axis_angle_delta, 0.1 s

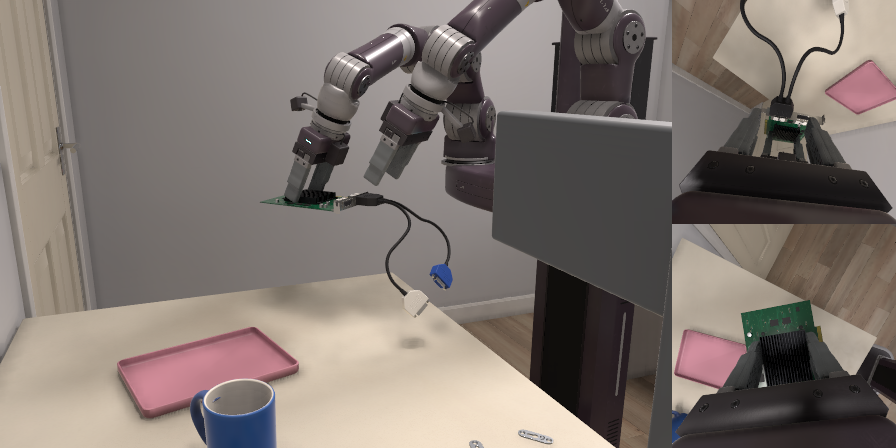R 564 -23 233, 22 -37 -90, -87 -50 -1, 61. L 468 102 274, 26 -43 -86, 86 51 0, 62. Camera 976 967 438, -42 -87 -24, -90 44 -2

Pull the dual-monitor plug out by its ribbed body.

right position: 0.0 0.0 0.1; rotation: 0.86 0.51 0.00 0.4; gripper: 5.1
left position: 0.0 0.0 0.0
